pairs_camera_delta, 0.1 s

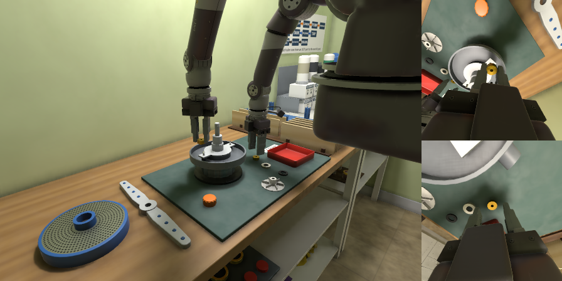R 172 31 869, 3 93 36, -37 -32 87, 50. L -29 -9 700, 3 93 36, -97 -6 24, 23. Base. Camera 1266, -3 -93 -36

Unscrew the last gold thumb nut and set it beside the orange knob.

R: position x=-10 y=-50 z=-24 rotation rx=+0.6 ry=+13.7 rz=+5.1 | L: position x=-15 y=+22 z=-34 rotation rx=+0.4 ry=+25.2 rz=+9.3 grip=-8 | base forward=+0 left=+0 turn_left=+0.0
